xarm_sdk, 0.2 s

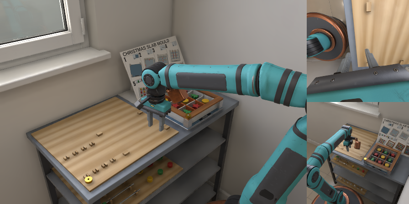R 440 -96 110, 0 -1 -100, 97 -23 0, 43. Camera 114 743 753, 32 -80 -51, -93 -38 1
arm.set_servo_cartesian([440.4, -96.2, 110.0, -180.0, 0.8, 76.5])
arm.set_gripper_position(333)

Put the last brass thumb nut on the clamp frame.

arm.set_servo_cartesian([479.5, -21.9, 100.9, -179.7, 0.1, 94.5])
